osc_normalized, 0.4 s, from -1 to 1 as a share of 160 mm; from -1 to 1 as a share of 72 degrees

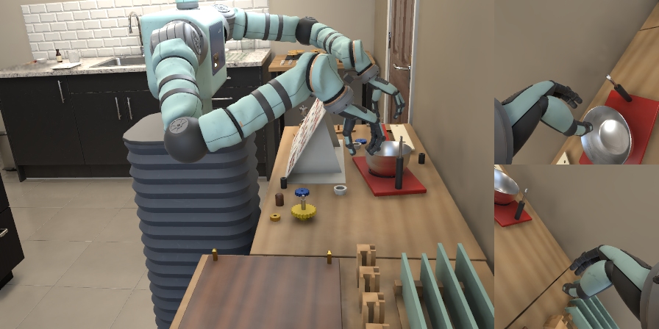R 447 -369 251, 1 0 -100, 98 19 1, 26, tips 13 20 104, 20 58 106, 5 58 106. L 555 37 212, 4 1 -100, -96 27 -3, 38, tips 12 -14 105, 20 -65 106, 5 -65 105. Base. Camera 355 -1337 605, -15 92 -36, 99 13 -7

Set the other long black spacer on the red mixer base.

[0.000, -0.002, 0.000, 0.000, 0.000, 0.000, 0.36, 0.000, 0.000, 0.000, 0.000, 0.000, 0.000, 0.000, 0.000, 0.000, -0.052, 0.180, 0.010, 0.000, 0.004, 0.000, 0.04, 0.000, 0.000, 0.000, 0.000, 0.000, 0.000, 0.000, 0.000, 0.000, 0.000, 0.000, 0.000]
